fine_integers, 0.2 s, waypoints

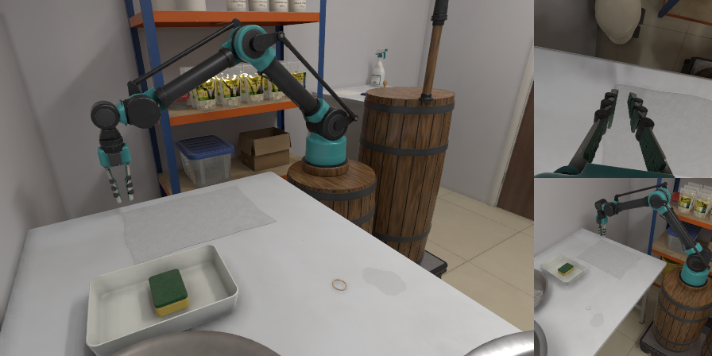R 996 -65 64, 0 0 -100, -100 4 0, 20. Camera 1024 942 498, -44 -81 -40, -87 49 -3
99638,-6453,6370,21765,-22631,26,2024

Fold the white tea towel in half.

99748,-6196,4084,21462,-22910,10,2027
